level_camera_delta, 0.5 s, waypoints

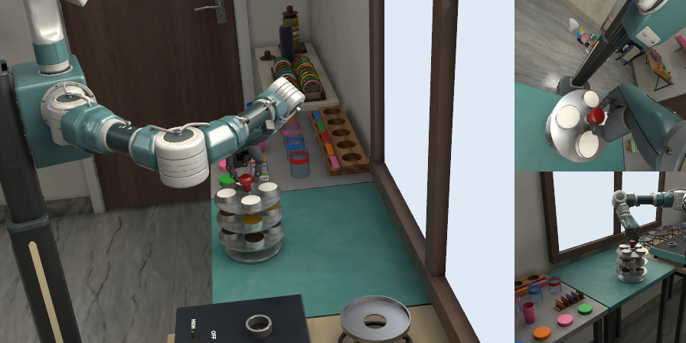R -92 744 1427, 0 100 0, -98 0 21, 16, tips 14 24 124, 15 68 125, 7 43 68, -10 40 61, -21 40 55. Base. Camera 1745, -4 46 89, 100 9 0

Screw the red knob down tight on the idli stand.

R502499499501628499486t502511497i501489497m500500497r500501497l500500498 B500500500
